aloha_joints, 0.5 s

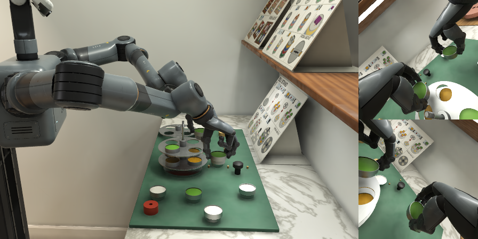R joints 89 79 -97 117 60 -47 65, 620 -199 139, 0 0 -100, 99 13 0, 43, tips 16 15 123, 26 75 124, 6 75 124, -13 42 57. L joints 94 48 -90 108 60 -59 74, 602 -34 160, 1 0 -100, -95 31 -1, 43, tips 17 -17 123, 26 -76 125, 6 -77 125, -13 -42 57. Torso joints 651. Base. Camera 344 -1139 561, 15 94 -31, 99 -16 0
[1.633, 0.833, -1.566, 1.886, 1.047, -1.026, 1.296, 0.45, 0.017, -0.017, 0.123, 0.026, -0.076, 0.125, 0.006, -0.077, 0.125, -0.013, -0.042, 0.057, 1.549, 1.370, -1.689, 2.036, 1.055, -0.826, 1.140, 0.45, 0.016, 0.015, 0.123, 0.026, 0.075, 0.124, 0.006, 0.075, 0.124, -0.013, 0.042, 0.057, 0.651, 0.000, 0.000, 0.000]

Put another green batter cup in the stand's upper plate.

[1.585, 0.999, -1.590, 2.015, 1.067, -0.868, 1.074, 0.30, 0.019, -0.038, 0.119, 0.025, -0.065, 0.123, 0.006, -0.065, 0.121, -0.013, -0.042, 0.057, 1.587, 1.303, -1.655, 2.114, 1.043, -0.915, 1.230, 0.30, 0.018, 0.037, 0.119, 0.025, 0.065, 0.123, 0.006, 0.064, 0.121, -0.013, 0.041, 0.057, 0.652, 0.000, 0.000, 0.000]
